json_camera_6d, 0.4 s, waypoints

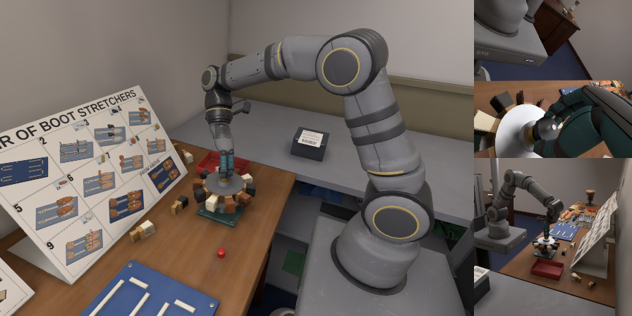R -29 29 623, -6 84 53, 15 54 -83, 27, tips 11 18 104, 20 58 105, 4 57 105. Base. Camera 486, 6 -85 -53
{"arm": {"position": [-0.029, 0.029, 0.623], "rotation": [0.988, -0.030, 0.153, 0.146, 0.536, -0.832], "gripper": 0.027, "thumb": [0.011, 0.018, 0.104], "index": [0.020, 0.058, 0.105], "middle": [0.004, 0.057, 0.105]}, "base": [0.000, 0.000, 0.000]}

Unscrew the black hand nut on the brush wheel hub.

{"arm": {"position": [-0.029, 0.028, 0.623], "rotation": [0.981, -0.045, 0.187, 0.182, 0.530, -0.828], "gripper": 0.033, "thumb": [0.011, 0.015, 0.104], "index": [0.020, 0.062, 0.105], "middle": [0.004, 0.062, 0.105]}, "base": [0.000, 0.000, 0.000]}
